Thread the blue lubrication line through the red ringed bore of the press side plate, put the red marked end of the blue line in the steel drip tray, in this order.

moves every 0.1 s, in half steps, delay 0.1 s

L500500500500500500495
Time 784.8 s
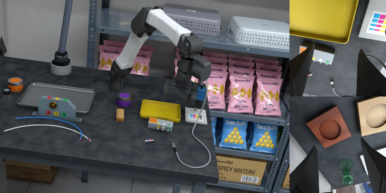C527 R327664597501600501597499477075 L557668588500600501598500480075

L482496492498512500500
L452492478495530503491
L411492461491556506500
L366494442490582510492
L335488431491600512500
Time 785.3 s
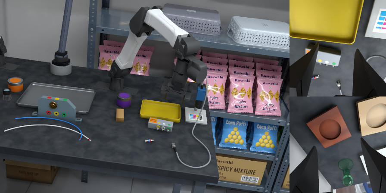C527 R327664597501600501597499477075 L549669586497600503593503465054

L320484428492610518491
L318498433499612521500
L324520440506612525492
L327528443508612525500
L328526439505612523495
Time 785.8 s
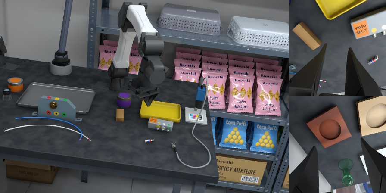C527 R327664597501600501597499477075 L517669572491599504553509416037

L328532437505612523500
L327538435505610523500
L326538431501610524500
L326540431501608524500
L334544437503604524500
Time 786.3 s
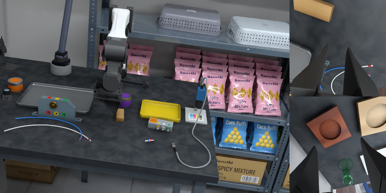C527 R327664597501600501597499477075 L487675561486598514492513401032

L345550443505598523497
L368550454506586519500
L392544467508570517500
L419534479507554513500
L442522487507540511500
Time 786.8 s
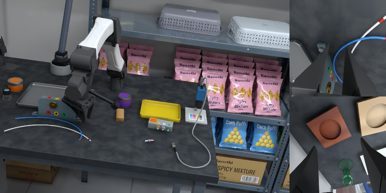C527 R327664597501600501597499477075 L464682551485597521447511416029

L462514494
hold
hold
L489510505507508503500
L489510505
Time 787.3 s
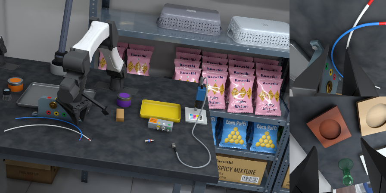C527 R327664597501600501597499477075 L461683550486596523439510421029

L489510505505506503491
L491520506504508499500
L496534509505512495500
L498534509500516492500
L497520507494520493500
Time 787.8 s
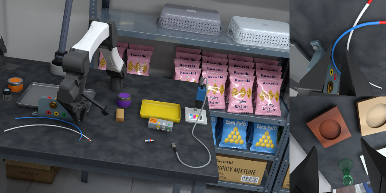C527 R327664597501600501597499477075 L460684550487596524437511423020

L497510505490520494500
L496500499
L495504497489512496500
L497518497495510497500
L500526498497508497500
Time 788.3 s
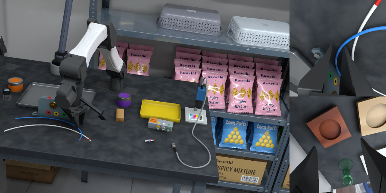C527 R327664597501600501597499477075 L460689553491596526433513427020

L500528498497506497496
L500528500
L500530502
L500528502500504498484
hold
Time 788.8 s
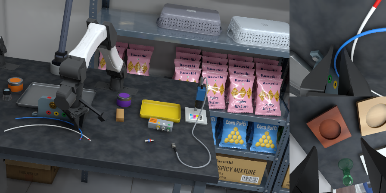C527 R327664597501600501597499477075 L460690552491597524432511428002

hold
hold
L504524509
hold
L504522509
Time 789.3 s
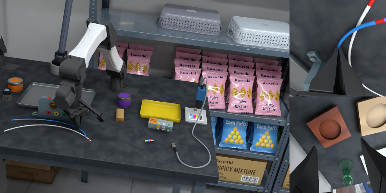C527 R327664597501600501597499477075 L460690551491597523432511428002

L503486503498498502500
L497438497491490512500
L491394496487484525500
L479352497485476540500
L469320497484464555500
L458308497484448565500
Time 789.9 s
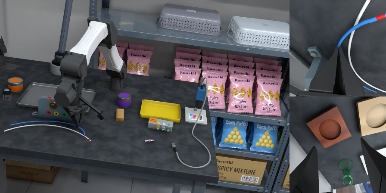C527 R327664597501600501597499477075 L459682551483597520435504425002

L451326501491432568500
L444354507498418564500
L446380506504408554500
L448398497506398544500
L457414491508390535500
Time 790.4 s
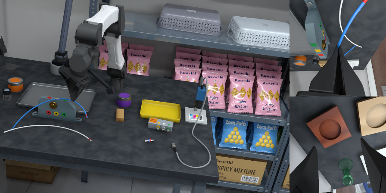C527 R327664597501600501597499477075 L453656550451587499469481407002

L463428490511384528500
L464440488512380524500
L470454486512378518500
L480464484511376514500
L490470482511374514500
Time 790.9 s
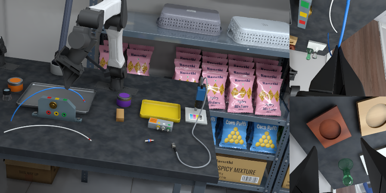C527 R327664597501600501597499477075 L447647549448581474527488405002

L495466479507378515500
L497460476502384516500
L498476480505398511500
L499498488508412506500
L500504490507432505500
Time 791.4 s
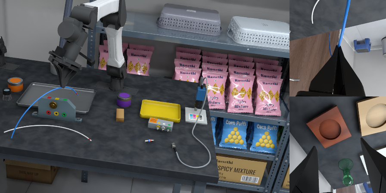C527 R327664597501600501597499477075 L445646548466583455577496436002

L500504490505448503500
L500504490504464501500
hold
hold
hold
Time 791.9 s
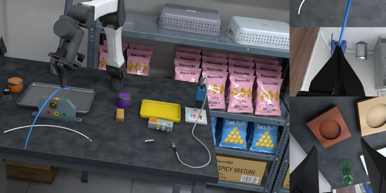C527 R327664597501600501597499477075 L446645547476583450590500456002

hold
hold
L495506497
hold
hold
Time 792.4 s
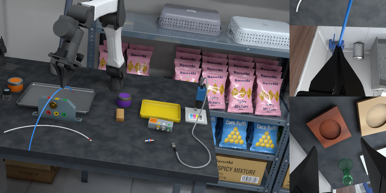C527 R327664597501600501597499477075 L446645547477583450591500458002

hold
hold
hold
hold
hold
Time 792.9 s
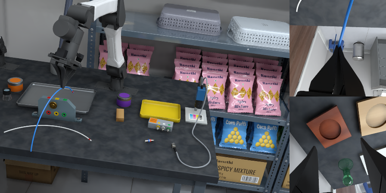C527 R327664597501600501597499477075 L446646547477583450591500458002

L498490502497480505500
L502478510492462510500
L510468518491434516500
L520462526490412521500
L526452525487394525500
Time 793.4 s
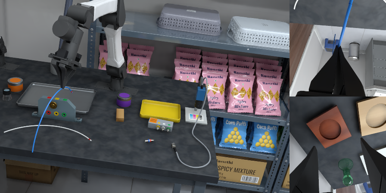C527 R327664597501600501597499477075 L446646548482583448596502471002

L528446516482380529500
L531446509480374531500
L530456507481370533500
L532482507486368528500
L532500507487368524500
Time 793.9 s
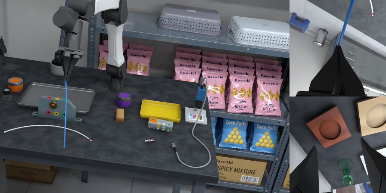C527 R327664597501600501597499477075 L449639550505578438594517529002

L532504505486368518500
L528516504487370513500
L515546501494386508500
L500570500500408502500
L477600497514448497500
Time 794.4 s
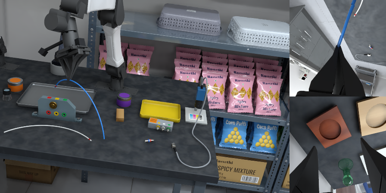C527 R327664597501600501597499477075 L451641550534578447555529578002

L456622487523486495500
L435620474528520496500
L423612458529542500500
L422606446530554505500
L431606440530560507500
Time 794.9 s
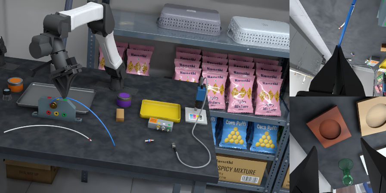C527 R327664597501600501597499477075 L445661548542582461551514585002

L447608448534558505500
L462612461539556499500
L474598469536546496500
L481578478532538497500
L483554488524528497500
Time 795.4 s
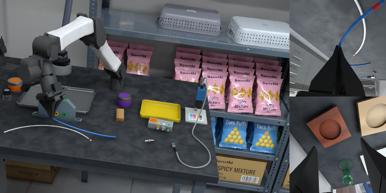C527 R327664597501600501597499477075 L437678540531589466572501569002

L490534500520520498500
L495520505
hold
hold
hold
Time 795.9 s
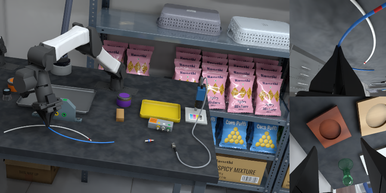C527 R327664597501600501597499477075 L435682538529591469578496562002

hold
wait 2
L495512513508504498500
L491508525507506496500
L490506535511506495500
L491506541513508493500
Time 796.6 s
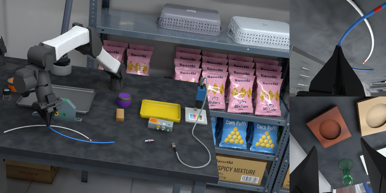C527 R327664597501600501597499477075 L435681539529591470579495561002

L490508545515508494500
L489508543
L492508535
L496506528510504500500
L496502519508502500500
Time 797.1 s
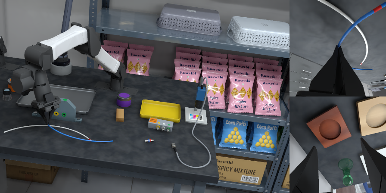C527 R327664597501600501597499477075 L433682544531591473580490559002

hold
L497500515
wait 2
L501500512504502499500
L506500515506500499500
L508500519507500496500
L511500520
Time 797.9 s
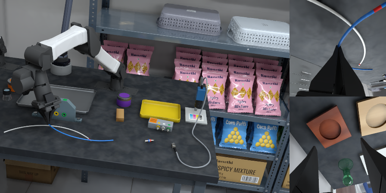C527 R327664597501600501597499477075 L434682545531592475580489558002

L507500523509502496500
L502500526509504496500
L498498529509504496500
L495498534511506493500
L495498540513508493500
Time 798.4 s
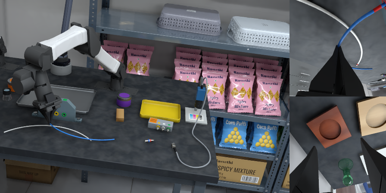C527 R327664597501600501597499477075 L435683547533592477580486558002

L492496545513510493500
L485494544510516500500
L481490543508524508500
L481490543507530515500
L473478533503536522500
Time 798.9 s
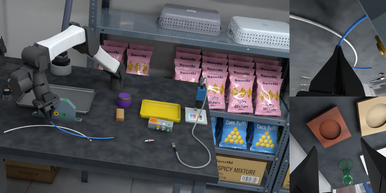C527 R327664597501600501597499477075 L434685553535592482583478552002

L468470520497536523500
L469474515497532521500
L474482510497526515500
L479486509
hold
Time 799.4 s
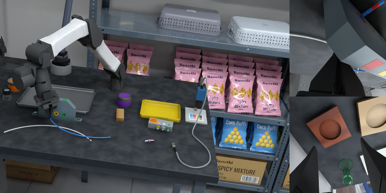C527 R327664597501600501597499477075 L432684557525595480591484539002

hold
hold
hold
L486478503495504507515
hold
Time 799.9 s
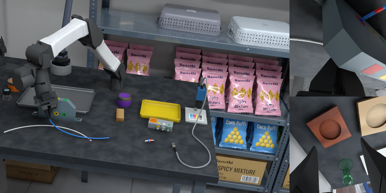C527 R327664597501600501597499477075 L431684557524595479592485536002

hold
hold
L488478503
hold
hold
hold
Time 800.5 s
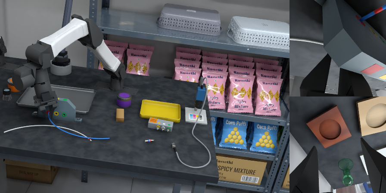C527 R327664597501600501597499477075 L431684557524595479592485536017

L493484497500496508504
L508494488504482509500
L521498475507462515507
L532492460509442521500
L547490446512426524503
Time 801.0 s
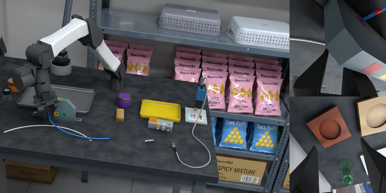C527 R327664597501600501597499477075 L432683556522596481590488541028

L560498447516418527500
L566500456517416529500
L570494464514416534500
L567492468510418535500
L563494469508422535500
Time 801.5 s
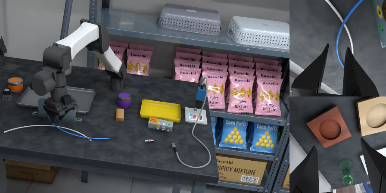C527 R327664597501600501597499477075 L444681545513599492565498576031

L556494475505430532500
L541484474500440529500
L526474471496454526500
L513468475492466520500
L503470479493476516500
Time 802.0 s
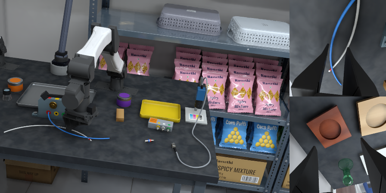C527 R327664597501600501597499477075 L456684541502600501535498594031

hold
hold
hold
hold
L507478486490500502497
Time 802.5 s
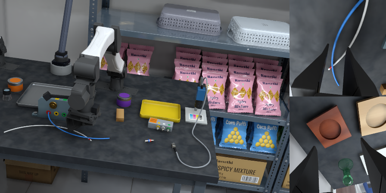C527 R327664597501600501597499477075 L457683540498600501529499596031

L516486482487506497500
L523512484493508495500
L527540492499510494500
L526550496
L523554501503508495500
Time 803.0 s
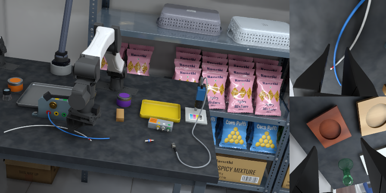C527 R327664597501600501597499477075 L458684539499600499531501595028

L517552504
L515548503503504495489
L513542501
L513538501
hold
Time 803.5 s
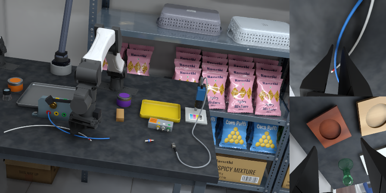C527 R327664597501600501597499477075 L459688539500600499533501594017

hold
L511530504
L512530506505502497484
hold
hold
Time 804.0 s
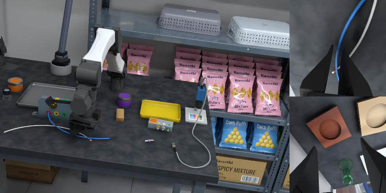C527 R327664597501600501597499477075 L459689539500600498533502594000

hold
hold
hold
L512528506505500497524
hold
hold
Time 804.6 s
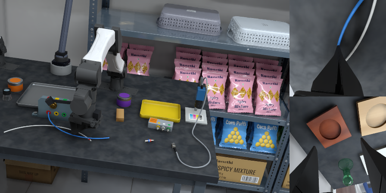C527 R327664597501600501597499477075 L459689539500600498533502594012

hold
L512530506
L512534506
L512538506503500497500
L511540504
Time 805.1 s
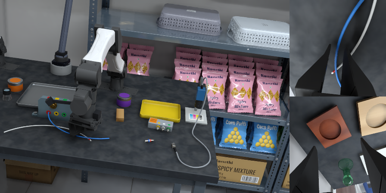C527 R327664597501600501597499477075 L459690539500600499533501594024

L511538504503500497491
L511532502
L511530504
L512530506505500497485
hold
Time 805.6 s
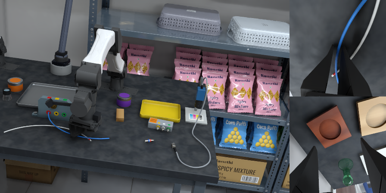C527 R327664597501600501597499477075 L459691538499600497533503594002

hold
hold
L489518507506512501500
L468506503505526505507
L449502501505542505500
L436498498504554507507
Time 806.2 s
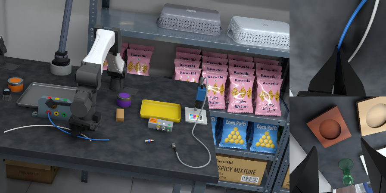C527 R327664597501600501597499477075 L457691538499600498538503593003

L424494507506564507500
L420494520508570506500
L422496534511574504500
L424498546511578502500
L427498560513582501500
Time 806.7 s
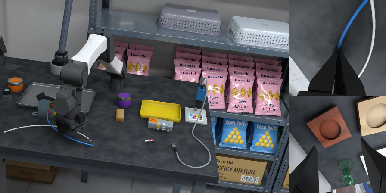C527 R327664597501600501597499477075 L444687537496600496567506574003

L430494569510584500500
L435482574506584501500
L441472575500584502500
L455472572496580499500
L470474568493574497500
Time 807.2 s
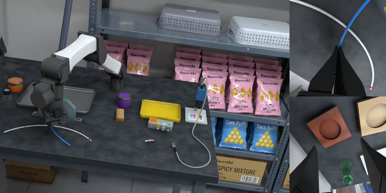C527 R327664597501600501597499477075 L433686548496600500592503538003

L480470558489566498500
L486466536486556501500
L490468519484544502500
L492472508486532503500
hold
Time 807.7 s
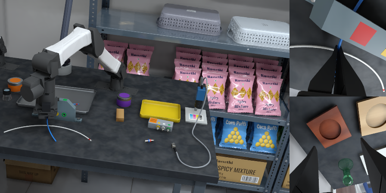C527 R327664597501600501597499477075 L430686556498600500600502510003

hold
hold
hold
L498472500492506502515
hold
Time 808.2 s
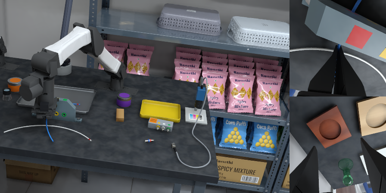C527 R327664597501600501597499477075 L430686557498600500600502506008

hold
hold
L500478500494504501506
L505484495500502498500
L515470486500500498513
